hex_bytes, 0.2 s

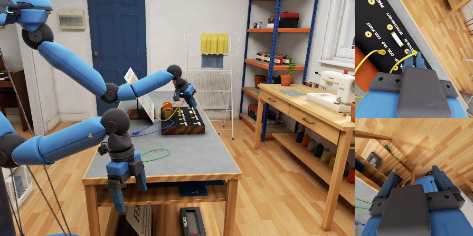R -127 445 646, 14 99 -2, -46 5 -89, 94. L 85 365 1357, 44 82 36, 75 -12 -65, 10. Base. Camera 493, 0 31 95, 100 -1 0

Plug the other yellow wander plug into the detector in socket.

8008008008008008000007C87718D28A280D926FF3800800800
